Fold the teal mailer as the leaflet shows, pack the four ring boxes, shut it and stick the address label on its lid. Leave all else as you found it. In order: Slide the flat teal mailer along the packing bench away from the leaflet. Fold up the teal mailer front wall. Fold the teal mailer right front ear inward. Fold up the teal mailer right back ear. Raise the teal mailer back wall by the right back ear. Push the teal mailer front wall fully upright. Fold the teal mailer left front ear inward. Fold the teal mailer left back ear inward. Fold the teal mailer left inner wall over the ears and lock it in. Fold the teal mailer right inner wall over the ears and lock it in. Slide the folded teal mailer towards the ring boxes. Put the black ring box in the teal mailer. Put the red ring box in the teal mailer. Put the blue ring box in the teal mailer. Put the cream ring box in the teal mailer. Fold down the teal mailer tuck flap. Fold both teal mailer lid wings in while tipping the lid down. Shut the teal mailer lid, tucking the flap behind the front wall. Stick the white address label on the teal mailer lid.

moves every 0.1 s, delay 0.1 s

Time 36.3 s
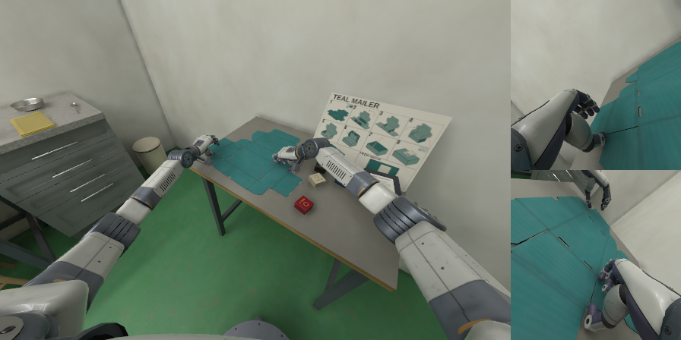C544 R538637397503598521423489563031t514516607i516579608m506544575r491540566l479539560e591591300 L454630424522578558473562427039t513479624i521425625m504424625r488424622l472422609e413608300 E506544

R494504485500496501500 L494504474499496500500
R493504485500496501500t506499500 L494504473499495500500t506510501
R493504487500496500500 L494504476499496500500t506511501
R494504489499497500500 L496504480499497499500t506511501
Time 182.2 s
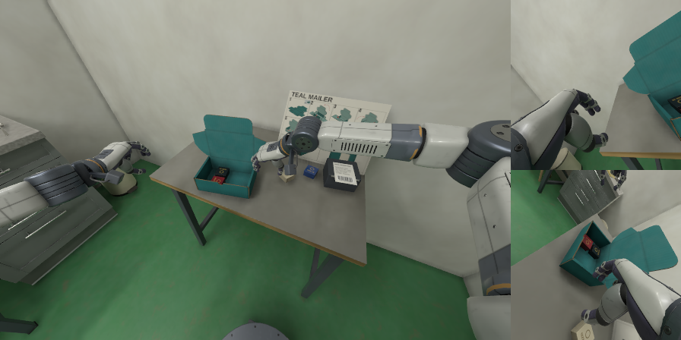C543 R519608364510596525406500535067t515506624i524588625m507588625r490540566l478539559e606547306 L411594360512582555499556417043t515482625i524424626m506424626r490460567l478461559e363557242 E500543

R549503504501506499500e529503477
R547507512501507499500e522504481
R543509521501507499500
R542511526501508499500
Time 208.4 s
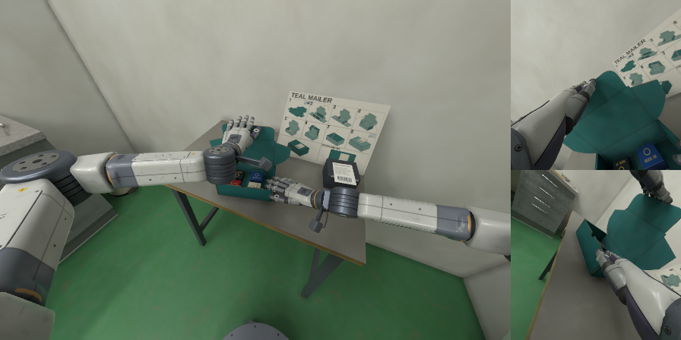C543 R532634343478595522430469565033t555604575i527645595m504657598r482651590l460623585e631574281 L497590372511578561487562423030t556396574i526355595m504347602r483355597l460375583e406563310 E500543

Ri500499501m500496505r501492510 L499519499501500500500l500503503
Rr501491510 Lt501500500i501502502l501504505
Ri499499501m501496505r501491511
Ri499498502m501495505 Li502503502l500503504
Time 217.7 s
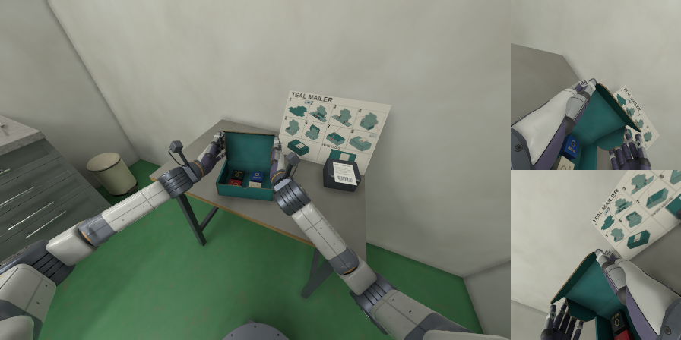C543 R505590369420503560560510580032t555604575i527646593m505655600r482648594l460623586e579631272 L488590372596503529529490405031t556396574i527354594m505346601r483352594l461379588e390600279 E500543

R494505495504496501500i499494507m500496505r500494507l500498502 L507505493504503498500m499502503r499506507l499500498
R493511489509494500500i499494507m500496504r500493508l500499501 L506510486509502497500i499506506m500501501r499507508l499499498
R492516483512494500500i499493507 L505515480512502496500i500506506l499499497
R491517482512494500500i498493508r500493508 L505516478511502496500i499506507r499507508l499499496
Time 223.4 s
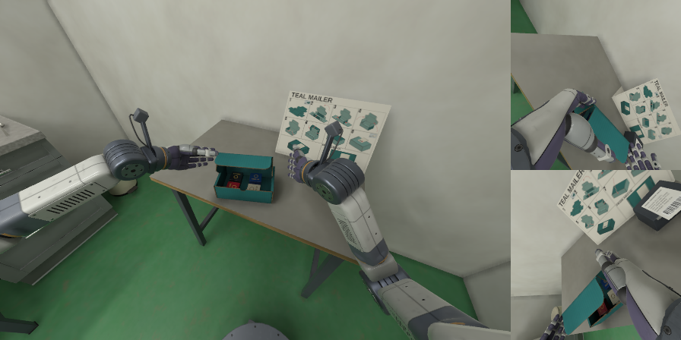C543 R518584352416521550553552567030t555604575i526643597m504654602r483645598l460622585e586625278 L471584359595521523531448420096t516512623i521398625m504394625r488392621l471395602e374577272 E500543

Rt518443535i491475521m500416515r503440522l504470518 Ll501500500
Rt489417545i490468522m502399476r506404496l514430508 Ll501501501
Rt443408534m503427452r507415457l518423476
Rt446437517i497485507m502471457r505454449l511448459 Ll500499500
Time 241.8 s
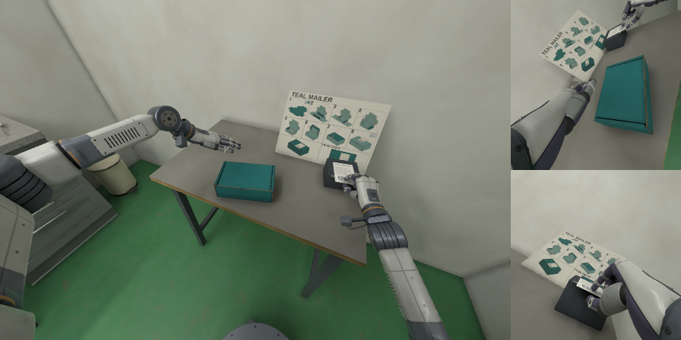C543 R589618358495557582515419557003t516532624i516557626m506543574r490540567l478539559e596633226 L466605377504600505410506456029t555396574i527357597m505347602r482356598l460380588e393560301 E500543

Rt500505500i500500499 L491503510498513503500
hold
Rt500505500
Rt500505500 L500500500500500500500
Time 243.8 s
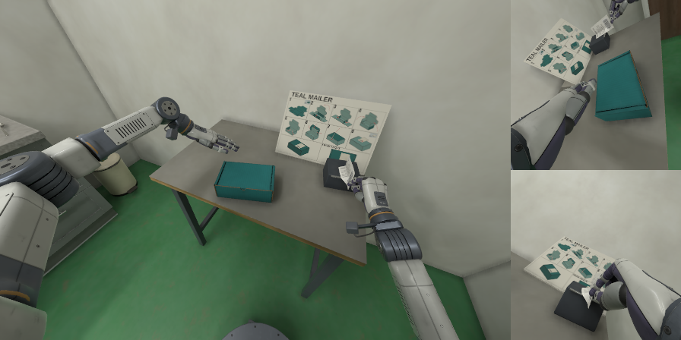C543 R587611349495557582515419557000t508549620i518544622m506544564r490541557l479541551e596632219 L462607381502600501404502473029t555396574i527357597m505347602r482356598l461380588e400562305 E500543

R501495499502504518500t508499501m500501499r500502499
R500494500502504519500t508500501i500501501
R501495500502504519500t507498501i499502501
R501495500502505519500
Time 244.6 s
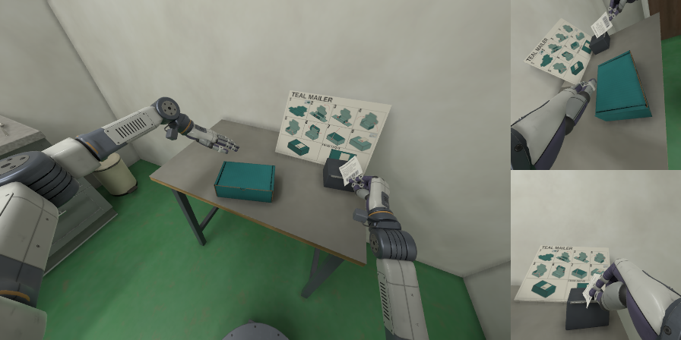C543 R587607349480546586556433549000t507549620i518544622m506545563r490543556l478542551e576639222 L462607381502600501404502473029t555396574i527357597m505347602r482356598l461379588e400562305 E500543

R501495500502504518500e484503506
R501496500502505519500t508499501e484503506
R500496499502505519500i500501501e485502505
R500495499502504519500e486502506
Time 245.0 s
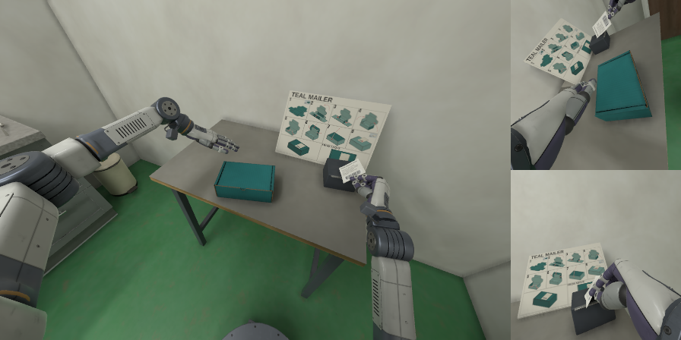C543 R587605349474538589573448544000t507549621i518544622m506545563r490543556l478542551e569640225 L462607381502600501404502473029t555396574i527357597m505347602r482356598l461379588e400562305 E500543

R500495500502504518500e487501506
R500495500502504519500e487501507 Ll500501501
R500496500502505519500e488501507 Ll499498497
R500496500501505519500e489501507
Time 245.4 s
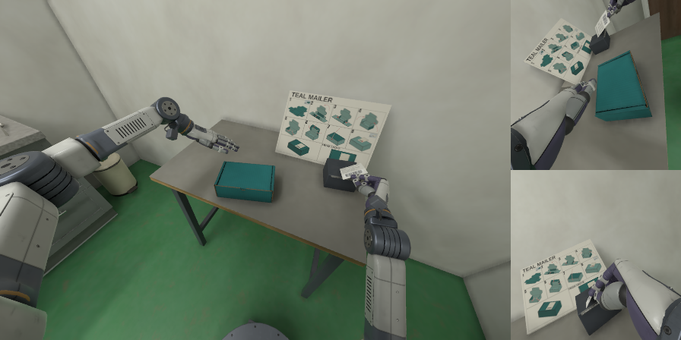C543 R587603349471529591587467538000t508549621i518544622m506545563r490543556l478542551e564641227 L462607381502600501404502473029t555396574i527357597m505347602r482356598l461379588e400562305 E500543

R500495500501504518500e491501508
R500495500502504518500e491500508
R500496500502504519500e492501507
R499496500502505519500e493500507
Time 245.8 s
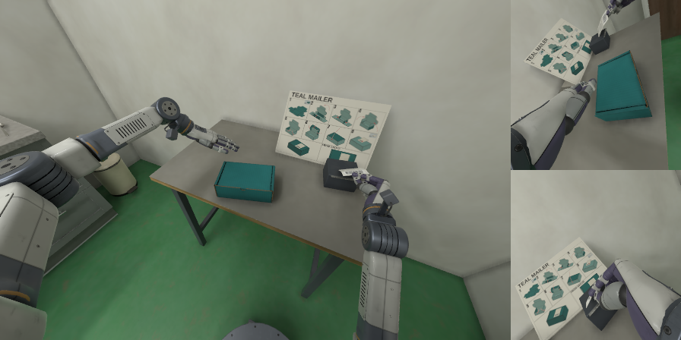C543 R587601349470519594594489532000t508549621i518544622m506545563r490543556l478542551e560641230 L462607381502600501404502473029t555396574i527357597m505347602r482356598l460379588e400562305 E500543

R499495500502505519500e494500508
R499495500502504518500e495500508
R500495500502504518500e497500509
R500496500502504517500e498500508
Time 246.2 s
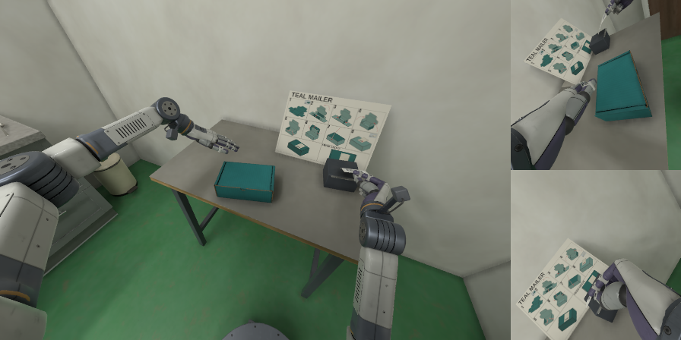C543 R587598349473509596596513526000t508549621i518544622m506545563r490543556l478542551e557641233 L462607381502600501404502473029t555396574i527357597m505347602r482356598l460379588e400562305 E500543

R500497500501503512500e499500506
hold
hold
hold
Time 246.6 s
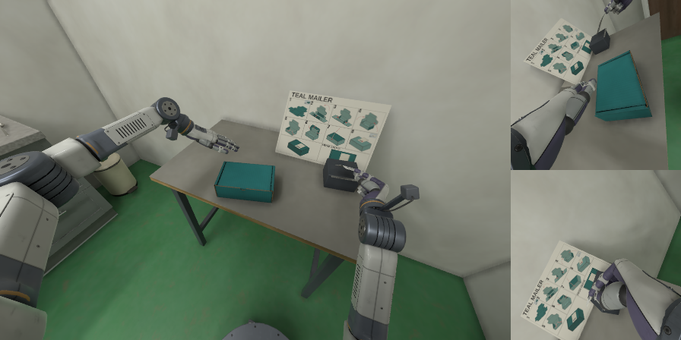C543 R587597349475503597593528523000t508549621i518544622m506545563r490543556l478542551e557641235 L462607381502600501404502473029t555396574i527357597m505347602r482356598l460379588e400562305 E500543

R491498501e501501501
R482495502e503501502
R471495503500499500500e504500501 Ll500498497
R466497503e506500499 Ll500501501
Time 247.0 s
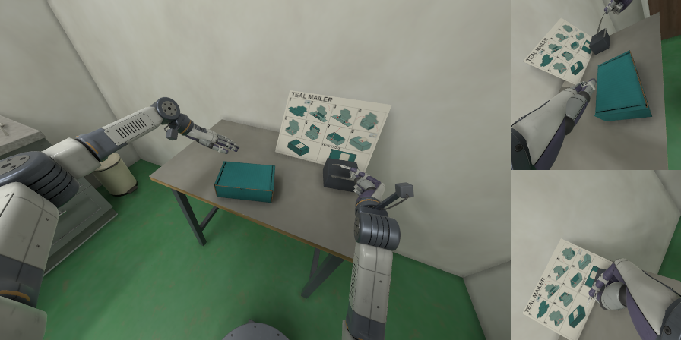C543 R582596350475503597593528523000t508549621i518544622m506545563r490543556l478542551e557641235 L462607381502600501404502473029t555396574i527357597m505347602r482356598l460379588e400562305 E500543

R461500503500498500500e507500499 Ll500498497
R460500503e509500502
R459501503500498500500e510500505
R459500503500498500500e511500508
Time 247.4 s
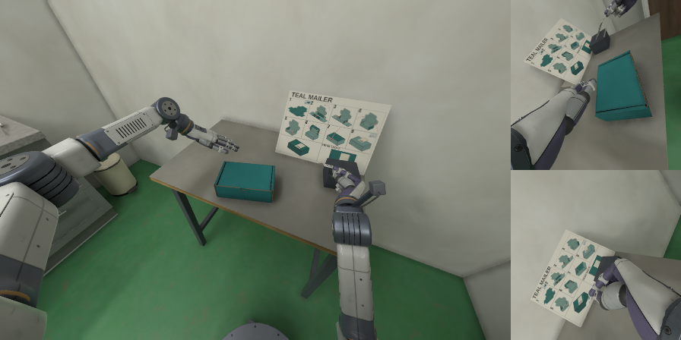C543 R567596351474503596593528524000t508549621i518544622m506545563r490543556l478542551e559641236 L462607381502600501404502473029t555396574i527357597m505347602r482356598l461380589e400562305 E500543

R459500502500498500500e511500511
R460499502500498500500e511499515
R460500503500498500500e511499518
R459500503500497500500e511498523
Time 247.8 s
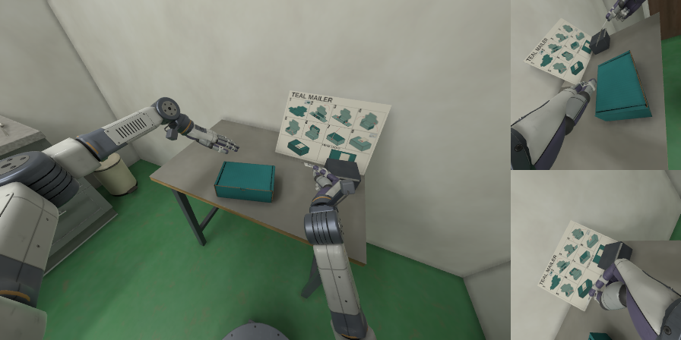C543 R552596352471503596592528527000t508549621i518544622m506545563r490543556l478542551e563641240 L462607381502600501404502473029t555396574i527357597m505347602r482356598l461379588e400562305 E500543

R459500503e509497525
R460501503500498500500e505496526
R459500503500498500500e493497522
R460501502500498500500e482498515
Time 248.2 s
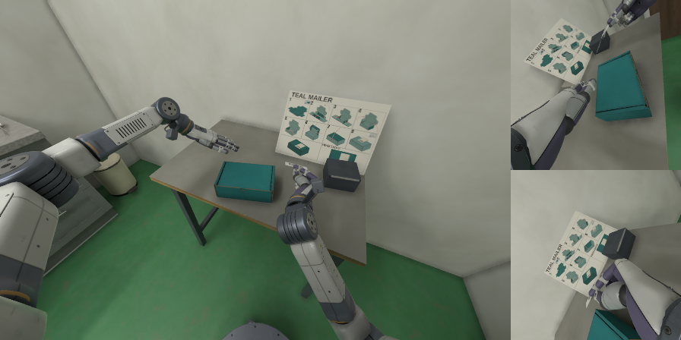C543 R536596353469503595592528529000t508549621i518544622m506545563r490543556l478542551e566640249 L462607381502600501404502473029t555396574i527357597m505347602r482356598l461379588e400562305 E500543

R459500502500498500500e474499510
R459500503500498500500e475497510
R459500503500497500500e483495518
R460500503e488494522
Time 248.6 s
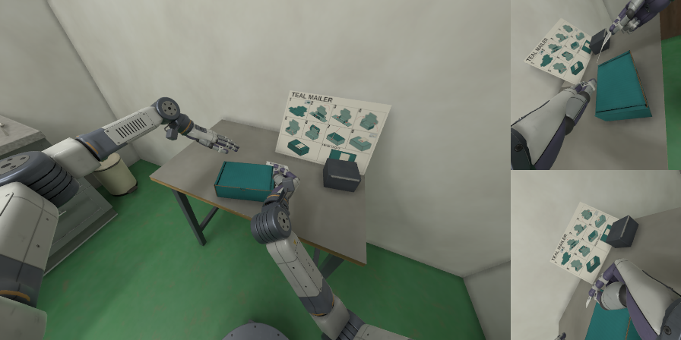C543 R520596354467503594591528531000t508549621i518544622m506545563r490543556l478542551e558639254 L462607381502600501404502473029t555396574i527357597m505347602r482356598l461379588e400562305 E500543

R460500503500498500500e491492527
R461500502500498500500e493489530
R466500502e497489530
R475500501e499490525
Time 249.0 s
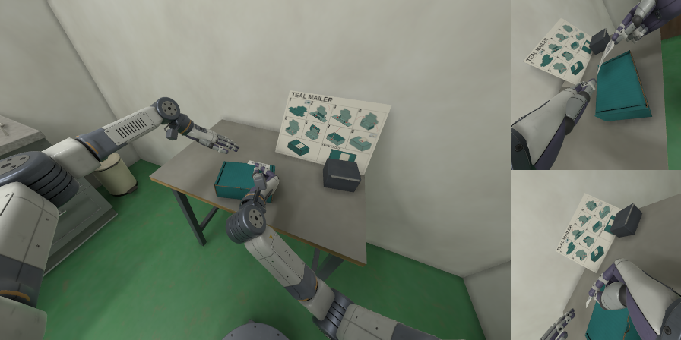C543 R505596355465503594590528533000t508549621i518544622m506545563r490543556l478542551e554636264 L462607381502600501404502473029t555396574i527357597m505347602r482356598l461379588e400562305 E500543

R487500501499499500500e500494515 Ll500501501
Ll499498497
hold
hold
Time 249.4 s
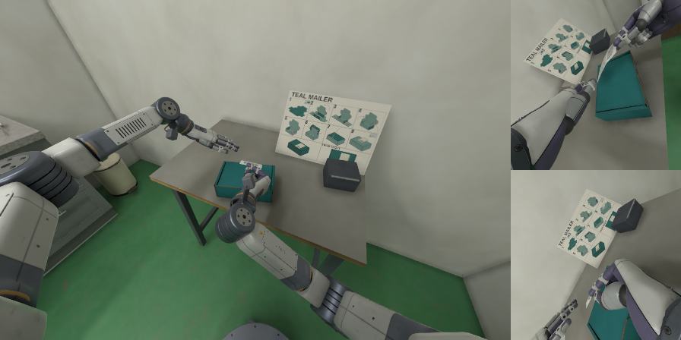C543 R500596355464504593590528534000t508549621i518544622m506545563r490543556l478542551e553633271 L462607381502600501404502473029t555396574i527357597m505347602r482356598l461380589e400562305 E500543

hold
R499505505500500496500
R498510510499500491500
R497514511499500490500
R498515508499500493500
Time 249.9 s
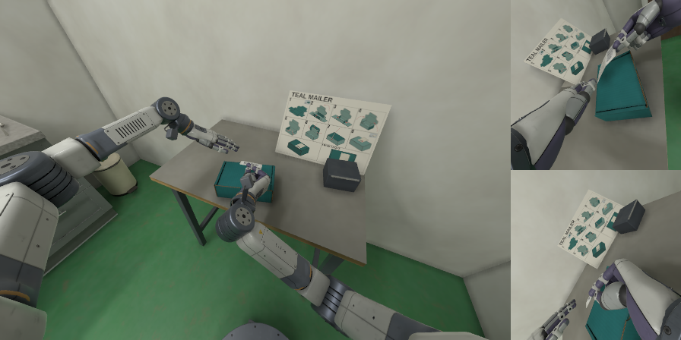C543 R499598357464506593591523534000t508549621i518544622m506545563r490543556l478542551e554633271 L462607381502600501404502473029t555396574i527357597m505347602r482356598l460379588e400562305 E500543

R499513502496500497500
R500511498492500500500e498500499
R499508495488499502500e497497505
R499507495486499502500e499494512
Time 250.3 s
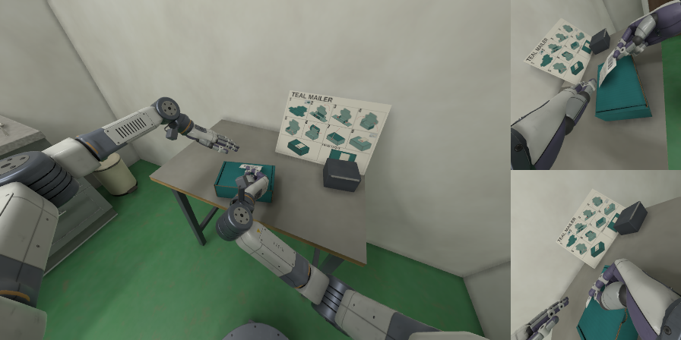C543 R499603359465513593592520533000t508549621i518544622m506545563r490543556l478542551e554633271 L462607381502600501404502473029t555396574i527357597m505347602r482356598l460379588e400562305 E500543

R499507496484500502500e499492516
R499507497485500502500e499491516 Ll500498497
R499504498490500502500t508501501i500501500e499494511
R500502499t507500501
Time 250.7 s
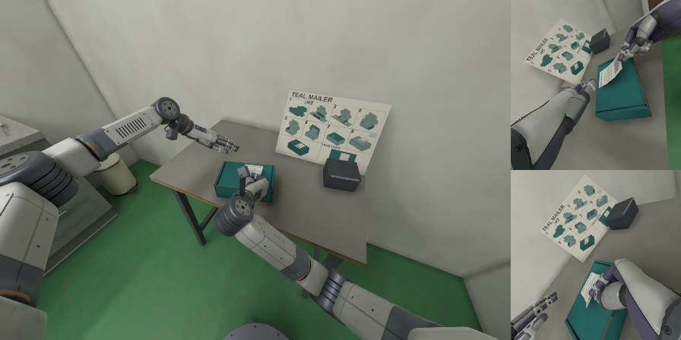C543 R498607357464529588592528528000t508549621i518544622m506545563r490543556l478542551e554631276 L462607381502600501404502473029t555396574i527357597m505347602r482356598l460379588e400562305 E500543

hold
hold
hold
R501502500496500500500e503497505 L506506496500502499500
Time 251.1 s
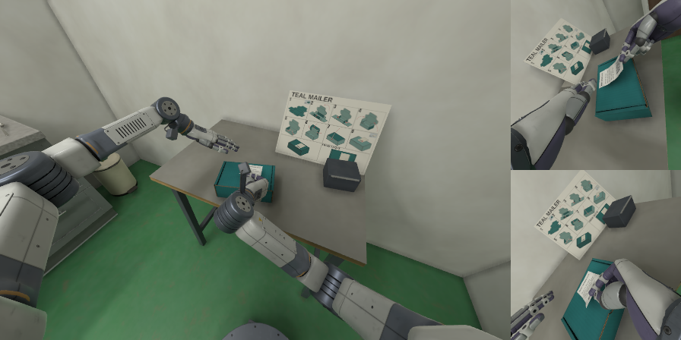C543 R498607356463532587591530527000t509549621i519544622m506545563r490543556l478542551e554630278 L462607381502600501404502473029t555396574i527357597m505347602r482356598l461379588e400562305 E500543

R502505499492499501500e502496506 L513512492500504497500
R503507499492498501500 L520520487501507496500
R503509498494498501500 L524523485501509495500e501515498
R502506499496499500500 L524526484501510495500e504516501
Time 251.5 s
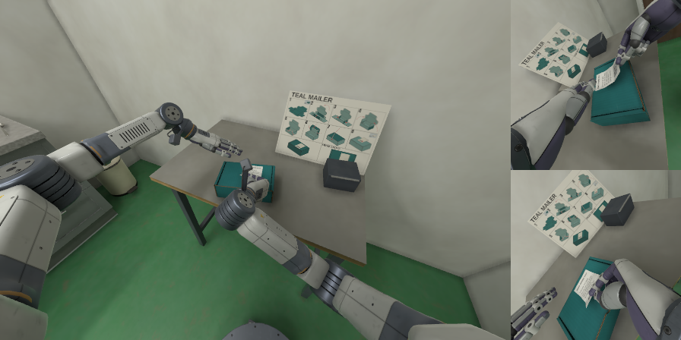C543 R499609356462538584591533526000t509549621i519544622m506545563r490543556l478542551e554629279 L466611378505600501403505477029t555396574i527357597m505347602r482356598l461379588e400564305 E500543

L522525487501509495500e506516502
L516526492501508495500e507517502
L511524497501506495500
L505520500500504497500
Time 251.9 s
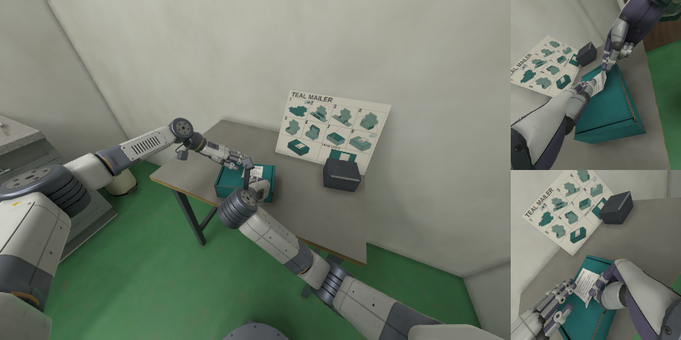C543 R499610356461541583590534526000t509549621i519544622m506545563r490543556l478542551e555629279 L475620373511599501401511490029t555396574i527357597m505347602r482356598l461379588e402571305 E500543

L502516501
L500514501
L501513500
Ri499501501 L500511499
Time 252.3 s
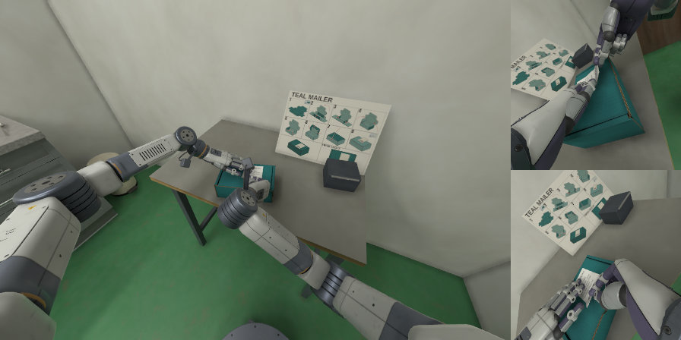C543 R499610356461541583590534526000t508549621i519544622m506545563r490543556l478542551e554629279 L477627373515599501401515493030t555396574i527357597m505345600r482355597l461379588e404575306 E500543

hold
Lm499503504
Rr499500500
Li501502503m499504505r501502503
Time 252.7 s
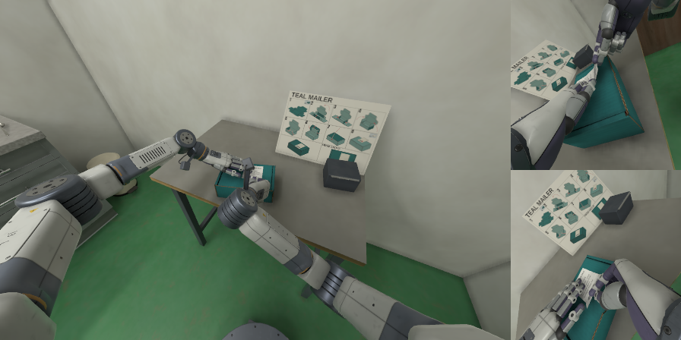C543 R500611356461541583590534526000t507549621i518544623m506545563r490543556l478542551e555629279 L477628374517599502402517493032t555396574i526355595m505343598r482354595l461379588e404577305 E500543

Li501503503m499505506l500501501
Li501502502m499506507r501503504l499498497
Lm499506508
Li501503503m499507508
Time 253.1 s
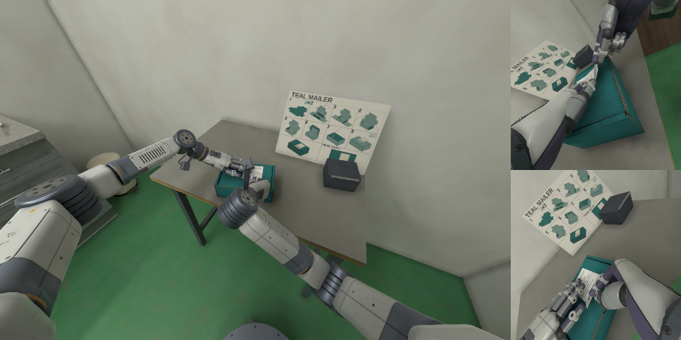C543 R500610356461541583590534526000t507549621i518544623m506545563r490543556l478542551e555629279 L477628374517598502402518493031t555396574i527355595m505344598r482354596l461381590e404577305 E500543

L500506500m499507508
R500501502 Li501503504m499508508r501503503
Lm499507508r501502502
Lm498508509r501502502l500498497
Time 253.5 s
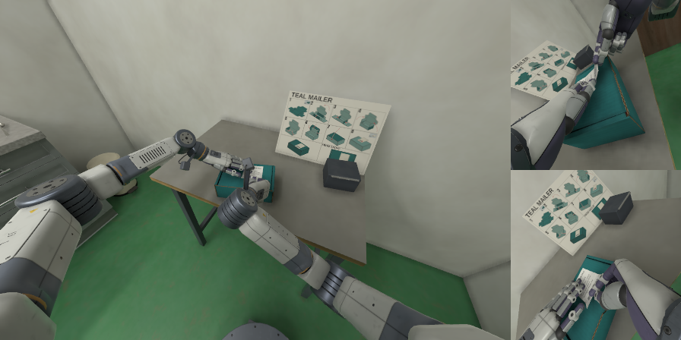C543 R499610356461541583590534526000t507549621i518544623m506545563r490543556l478542551e555629279 L477628374518598502402518493030t555396574i527356596m505345600r482355597l460379588e403577305 E500543

R500500497 Lr501502503
R499499490 Li500502502
R499497485500500499500m500500501r500500501l500500501 Li500503502m498508509
R500495483501499498500t508495502i499506502m500498504r500499504l501499504 Lm498508509r500504504
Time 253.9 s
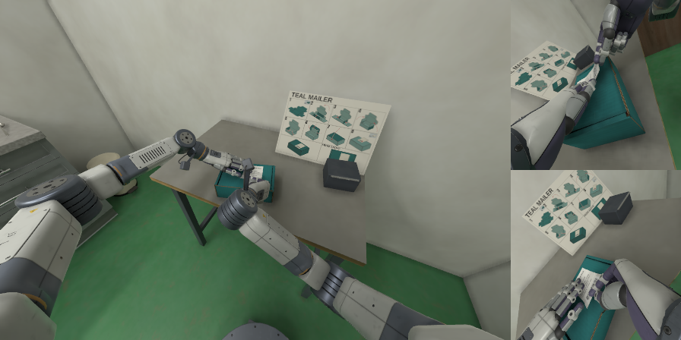C543 R499611355461541583590534526000t507549621i518544623m506545563r490543556l478542551e555630278 L477628374518598502402518493030t555396574i527356596m505345600r483355598l461380588e404577305 E500543

R507492484502498494500t507485503i498517503m500500506r500498508l501498506 Lr500505504
R515490488502495490500t506482503i497519503m500500506r500499506l501498507e520498505 Lr500504504
R521487491503494486500t506482503i497520503m500500506e527495510 Lm498508508r500502502
R523485492503493484500t506481502i498520502m500500504r500500502l500499503 Li500501502m497508508
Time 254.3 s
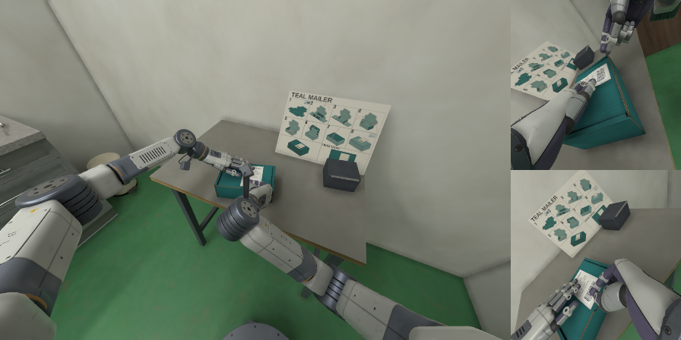C543 R502608348462542582592527529000t509541622i517552623m506545568r490541563l479540556e557630278 L477628374518598502402518494029t555396574i527358597m505345601r482356598l461380588e404577306 E500543

R524485493504493483500t502490500i499510500r500500502 Lr500502502
R525485494504493483500t501485500i500515500m500500502 Lm497510510
R529487499504493483500t500493500i500507500r500500501
R535490506503493483500t500484500i500515500r500499501e537497493 Lr501502502
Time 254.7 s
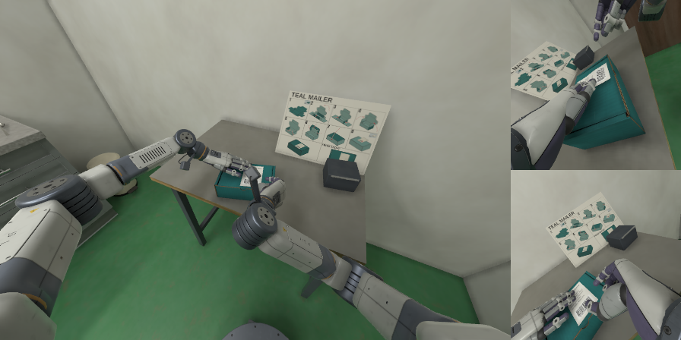C543 R511602345463546581592505539021t515522624i515572625m507544572r490541565l478539559e569628281 L477628374518598502402518494029t555396574i527357598m505345600r482355598l461380588e404577305 E500543

R541492513503492484500t500493500i500507500m500499501e542498486
R544494517504493484500t500483500i500517500e549493487 Li500501501m497510510
R546494520504493484500t500494500i500506500e558483491
R547495521504493484500t500484500i500515500e560476491 Li500500501m498511511
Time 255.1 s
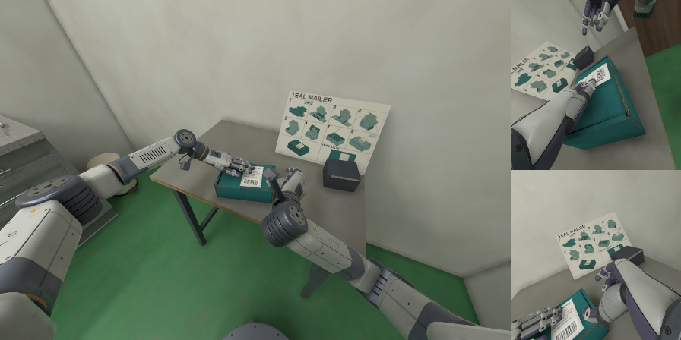C543 R526598348466550580586483548041t515508624i515586626m507543574r490540566l478539559e586626278 L477628374518598502402518494029t555396574i527358598m504346601r482356598l461379588e404577306 E500543

R542495519503493485500t500493500i500506500e554475489
R533496514503495488500t500486499i500513498e543478490 Li501500500
R521497510502497493500 Li501500499m497511511
R510499506 Li501501501r501502502
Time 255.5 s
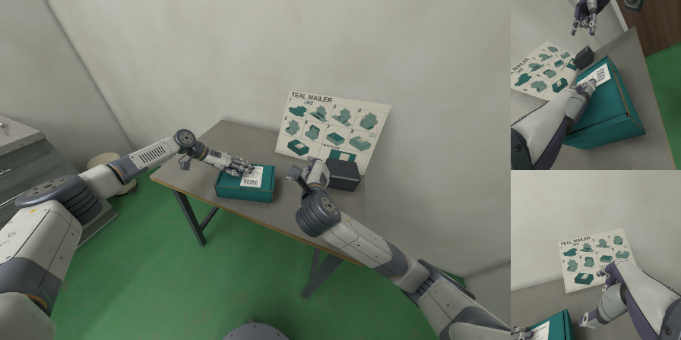C543 R542596355469553579577464554061t515494625i515597626m507543574r490540566l478539559e606617274 L477628374518598502402518494029t555396574i527357598m505346601r482356598l461379588e403577305 E500543

R503501503500500499500 Li500499499
hold
Lm497511511r501501502
Li501500499
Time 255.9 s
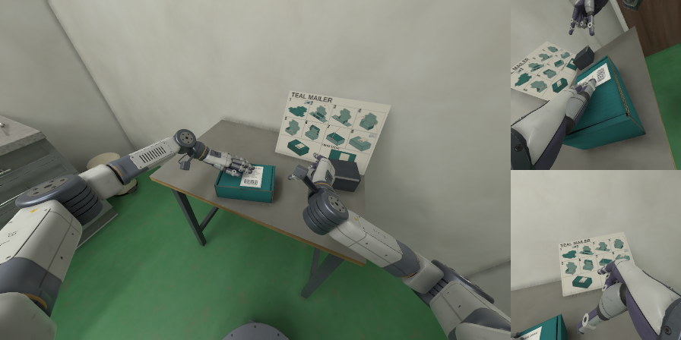C543 R545596356470553579575462554071t515488623i515604624m507543574r490540566l478539559e609615273 L477628374518598502402518494029t555396574i527357598m504346601r482356598l461379588e404577305 E500543

Li501500499m497512512
hold
R499501502 Li500499498r501501501
Li500499497
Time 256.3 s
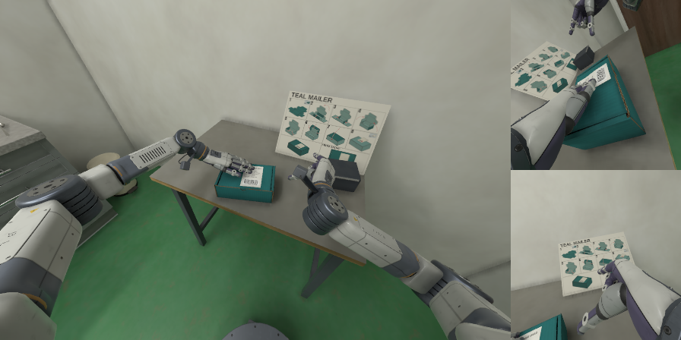C543 R545596356470553579575462554071t515488623i515604624m507543574r490540566l478539559e609615273 L477628374518598502402518494029t555396574i527357598m504346601r482356598l461379588e404577305 E500543

Li500499497l500501501
Li500498496l499498497
Li501497495
Li501497493m497512512
Li501496493
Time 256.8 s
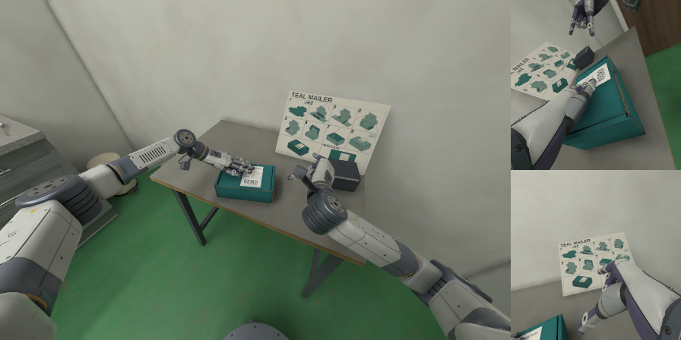C543 R544596356470553579575462554071t515488623i515604624m507543574r490540566l478539559e609615273 L477628374518598502402518494029t555396574i527357597m504346601r482356598l460380588e404577305 E500543

hold
Li499501502m497513513r500500501l500498497
Li499502504
hold
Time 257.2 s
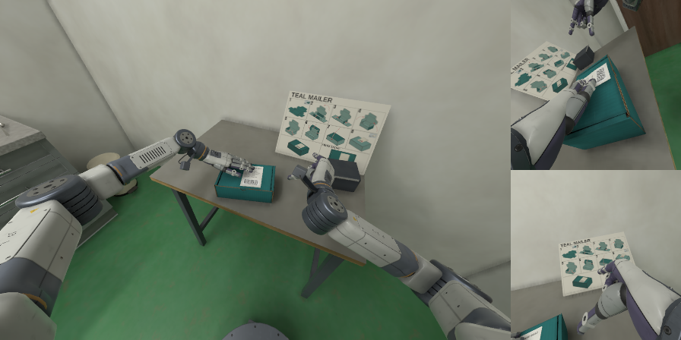C543 R544596356470553579575462554071t515488623i515604624m507543574r490540566l478539559e609615273 L477628374518598502402518494031t555396574i527354593m504346601r482355597l460379588e404577305 E500543

Li500502503r501502502
Lm498514513r501503503
Li500501501r501502502
Lr500500499
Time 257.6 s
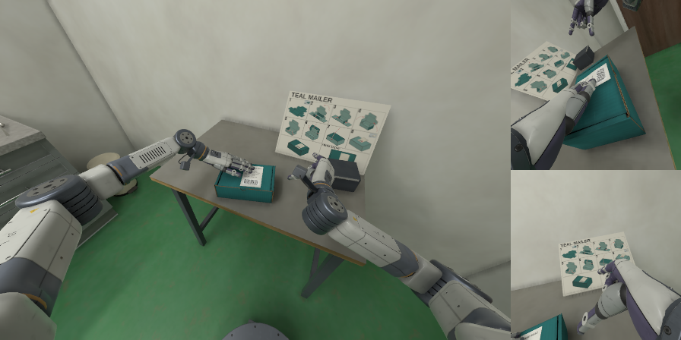C543 R544596356470553579575462554071t515488623i515604624m507543574r490540566l478539559e609615273 L477628374518598502402518494029t555396574i527356597m504346602r483356598l461380588e404577305 E500543

Lr500500499
hold
hold
Lm498514513
hold
hold
Lm498514514
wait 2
Lm498515514
